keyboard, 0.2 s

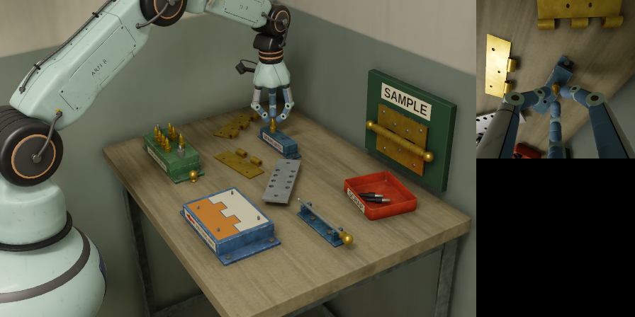R 47 649 1374, -1 100 0, 88 0 47, 19, tips 0 -18 147, 15 9 147, -15 9 146. Base. Camera 728, -3 49 87, 100 6 0

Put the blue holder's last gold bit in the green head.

> f11
